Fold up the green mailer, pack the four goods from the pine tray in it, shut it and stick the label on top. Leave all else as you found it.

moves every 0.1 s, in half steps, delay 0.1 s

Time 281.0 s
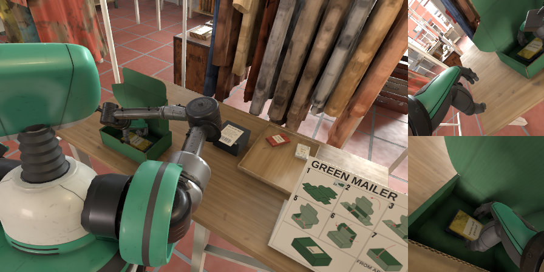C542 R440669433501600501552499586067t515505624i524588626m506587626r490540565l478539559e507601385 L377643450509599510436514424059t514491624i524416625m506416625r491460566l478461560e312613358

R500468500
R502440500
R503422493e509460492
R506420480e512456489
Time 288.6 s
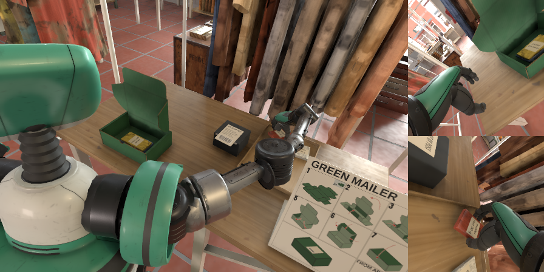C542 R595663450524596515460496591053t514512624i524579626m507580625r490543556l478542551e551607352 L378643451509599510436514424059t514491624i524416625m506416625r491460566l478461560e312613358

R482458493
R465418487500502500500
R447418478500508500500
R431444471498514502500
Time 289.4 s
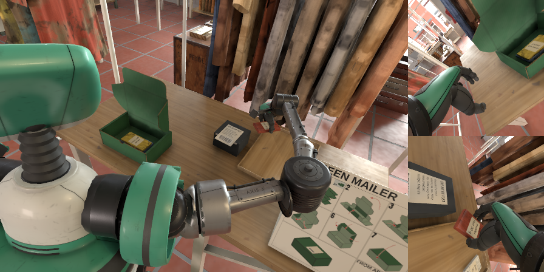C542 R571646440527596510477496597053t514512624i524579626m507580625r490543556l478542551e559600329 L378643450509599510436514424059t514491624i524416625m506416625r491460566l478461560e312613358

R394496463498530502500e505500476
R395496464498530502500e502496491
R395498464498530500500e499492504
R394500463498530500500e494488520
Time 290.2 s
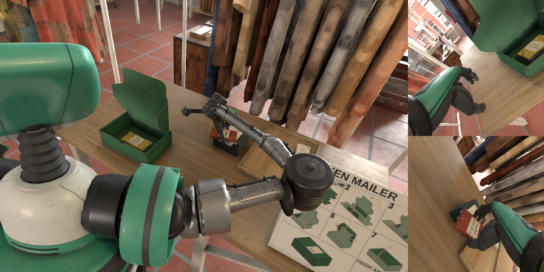C542 R525645422528596499522495597053t514512624i524579626m507580625r490543556l478542551e559597329 L377643450509599510436514424059t514491624i524416625m506416625r491460566l478461560e312613358

R396498462498530500500
R394498463498530500500
R394500463496526501500
R395502464496520501500e436462587
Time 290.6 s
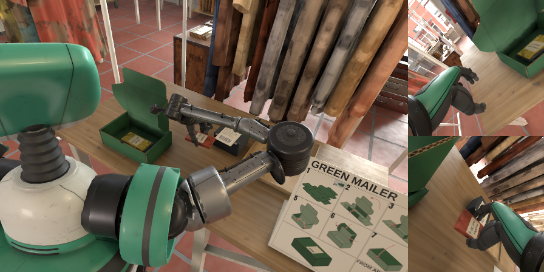C542 R503645413526596493543495590053t514512624i524579626m507580625r490543556l478542551e552588344 L377643450509599510436514424059t514491624i524416625m506416625r491460566l478461560e312613358

R393506465498512500500e429466582
R393506465498506500500e424474577
R394508469e414472571
R393506477e398448558
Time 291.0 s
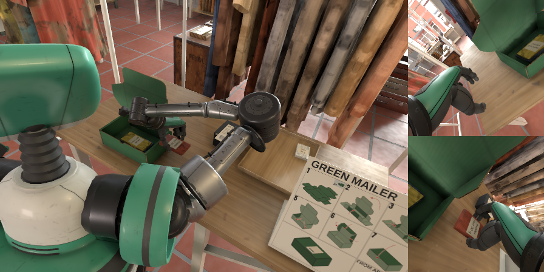C542 R480646405526596491550495586053t514512624i524579626m507580625r490543556l478542551e537581362 L377643450509599510436514424059t514491624i524416625m506416625r491460566l478461560e312613358

R395506497e390450549
R400504521e397478546
R410504547
R420504567
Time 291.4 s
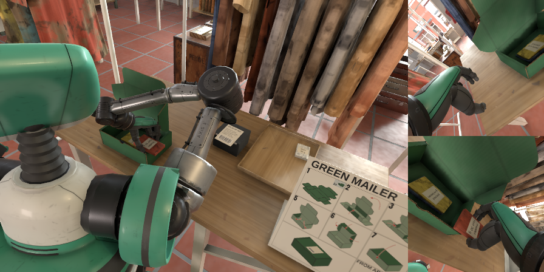C542 R458648406526596490550496586053t514512624i524579626m507580625r490543556l478542551e515573373 L377643450509599510436514424059t514491624i524416625m506416625r491460566l478461560e312613358

R433504581
R443506591
R452512594
R463524587
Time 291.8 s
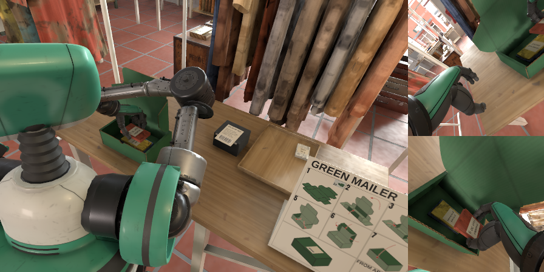C542 R443649424526596489550497586053t514512624i524579626m507580625r490543556l478542551e498578381 L377643450509599510436514424059t514491624i524416625m506416625r491460566l478461560e312613358

R481548555
R496570521
R503568504
R504554499502500500500t501511499i499495499m500494498
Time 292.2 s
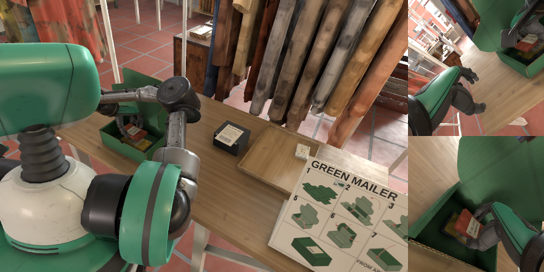C542 R439661434525596489550497586053t514512624i524579626m507580625r490543556l478542551e489587384 L377643450509599510436514424059t514491624i524416625m506416625r491460566l478461560e312613358

R502530500t500504500i500498500m500498500
Rt500499500i500501500m500501500
Rt500499500i500501500m500501500
Rt500498500i500502500m500502500
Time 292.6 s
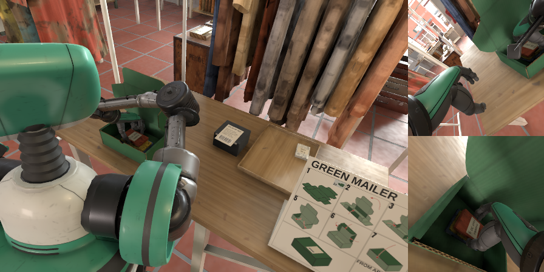C542 R439666434526596489550496586056t514510624i524581626m507581626r490543556l478542551e488591385 L377643450509599510436514424059t514491624i524416625m506416625r491460566l478461560e312613358

Rt500498500i500503500m500502500
Rt500495500i500506500m500506500r500499501l500499501
Rt500496500i500506500r500499502l500500503
Rt500498500r500498506l500499504
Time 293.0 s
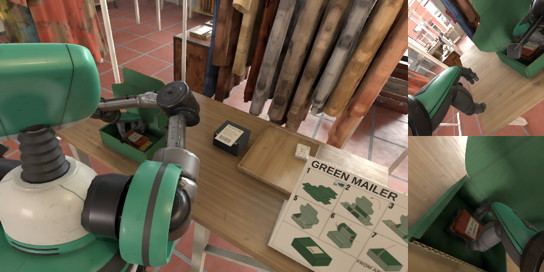C542 R439666434526596490550496586064t514506624i524585626m507585625r490543556l478542551e489591385 L377643450509599510436514424059t514491624i524416625m506416625r491460566l478461560e312613358

Rm499502500r500499504l501498506
Rr500499507
Rr500499505l500500502
Rr500499503l500500502
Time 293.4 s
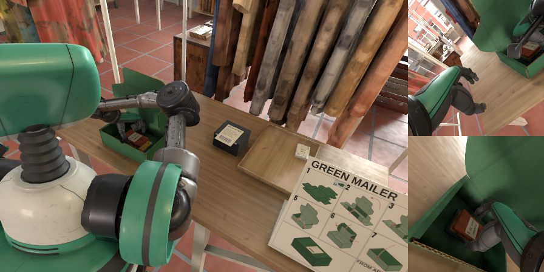C542 R439666434526596489550496586068t514505624i524588626m506588625r490541562l478540557e489591385 L377643450509599510436514424059t514491624i524416625m506416625r491460566l478461560e312613358

Rr500500502
Rr500500501
Rt501501500
Rl501499501
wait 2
R500468500
R500438498e506464491
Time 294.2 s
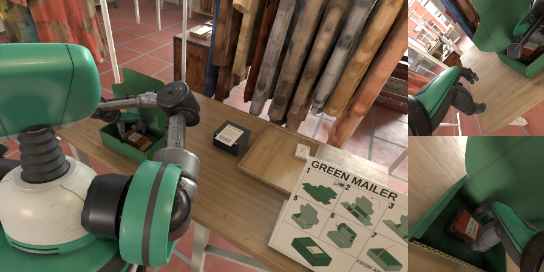C542 R439666434526596489550496586067t515506624i524588626m506588625r490540566l479539560e489591385 L377643450509599510436514424059t514491624i524416625m506416625r491460566l478461560e312613358

R505426485
R512430467
R526450439
R540474416e555468480
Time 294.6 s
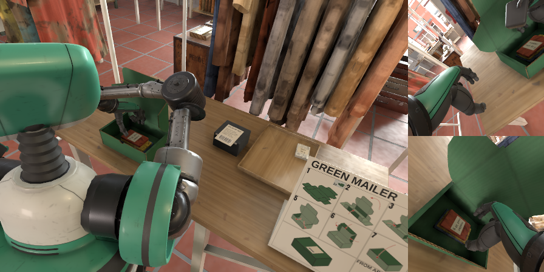C542 R441650429525596490550496586067t515506624i524588626m506588625r490540566l479539560e492583383 L377643450509599510436514424059t514491624i524416625m506416625r491460566l478461560e312613358

R551488408e563472477
R559494410e568472472
R570494422498500500500e569458459
R583496436t500497500i500503500m500503500e570464453
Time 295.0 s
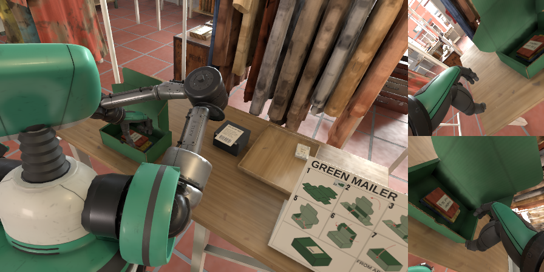C542 R453648410525596491550495587067t515506624i524588626m506588625r490540566l479539560e506576378 L377643451509599510436514424059t514491624i524416625m506416625r491460566l478461560e312613358

R592496459t500491500i500508500m500508500e584486452
R598496482t500486500i500513500m500513500e589498447
R604494507t500487499i500512499m500512500
R603492524t500493499
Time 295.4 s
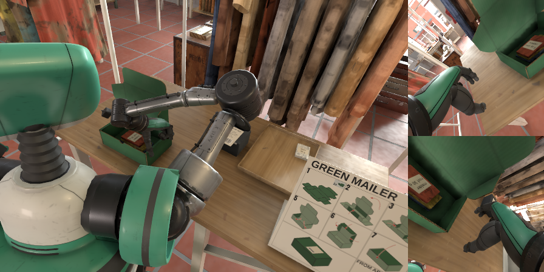C542 R473647403525596490550496587090t515494625i524600626m506599626r490540566l479539560e524571367 L377643450509599510436514424059t514491624i524416625m506416625r491460566l478461560e312613358

R602492530
R602494530
R605496525500500498500e560526435
R604498521
